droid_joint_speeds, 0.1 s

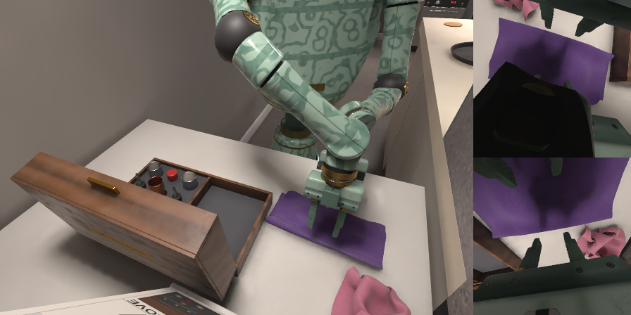R joints 85 4 -126 67 -122 66 89, 534 -74 66, 27 -15 -95, 52 85 1, 45. L joints 19 3 -45 92 30 -85 40, 444 -20 45, 45 -26 -85, -52 -85 -1, 45. Torso joints 457. Base. Camera 885 -270 584, -77 2 -64, 7 100 -5

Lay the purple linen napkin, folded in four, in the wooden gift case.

[-0.12, -0.06, 0.00, -0.13, -0.09, -0.06, 0.17, 0.59, 0.03, -0.01, -0.02, -0.14, -0.04, 0.15, -0.04, 0.59, 0.000, 0.000, 0.000, 0.00]
